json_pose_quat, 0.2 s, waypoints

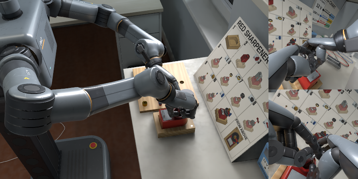R 572 -286 950, 0 1 -100, 100 -3 0, 8, tips 18 29 108, 25 64 108, 6 44 75, -13 40 67. L 511 -241 983, -37 -80 -47, -91 41 0, 0, tips 35 -77 94, 30 -110 121, 6 -40 65, -13 -37 60. Base. Camera 389 -866 1690, 3 70 -71, 99 -12 -7
{"right": {"position": [0.572, -0.286, 0.950], "rotation": [0.001, -0.716, -0.698, -0.003], "gripper": 0.008, "thumb": [0.018, 0.029, 0.108], "index": [0.025, 0.064, 0.108], "middle": [0.006, 0.044, 0.075], "ring": [-0.013, 0.040, 0.067]}, "left": {"position": [0.511, -0.241, 0.983], "rotation": [0.433, 0.463, -0.721, 0.280], "gripper": 0.000, "thumb": [0.035, -0.077, 0.094], "index": [0.030, -0.110, 0.121], "middle": [0.006, -0.040, 0.065], "ring": [-0.013, -0.037, 0.060]}, "base": [0.000, 0.000, 0.000]}

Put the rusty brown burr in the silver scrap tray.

{"right": {"position": [0.572, -0.286, 0.948], "rotation": [0.002, -0.716, -0.698, -0.002], "gripper": 0.002, "thumb": [0.018, 0.034, 0.108], "index": [0.025, 0.059, 0.109]}, "left": {"position": [0.511, -0.242, 0.983], "index": [0.029, -0.110, 0.120]}}
